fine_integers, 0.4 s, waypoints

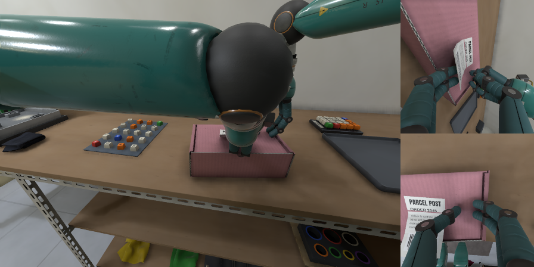R 567 -174 91, 4 -1 -100, -1 -100 0, 20, tips 0 -20 145, 12 18 147, -12 17 147. L 505 -99 119, 76 -28 -59, 56 -20 81, 30, tips 0 24 146, 12 -23 147, -12 -23 147. Base. Head 0 28. Camera 198 0 275, 88 0 -47, 0 -100 0
56669,-17436,9066,31359,-142,696,2045,0,-1992,14539,1151,1820,14664,-1151,1706,14650,50528,-9923,11886,18751,13081,6585,3022,0,2409,14564,1151,-2322,14717,-1152,-2323,14699,0,0,0,16,4891

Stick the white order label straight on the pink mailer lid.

56665,-17507,8390,31288,-169,665,2379,0,-2344,14673,1151,1807,14691,-1151,1806,14651,51022,-8939,11764,17985,14024,7132,3024,0,2416,14561,1152,-2288,14628,-1151,-2355,14693,-19,-1,-1,25,4889
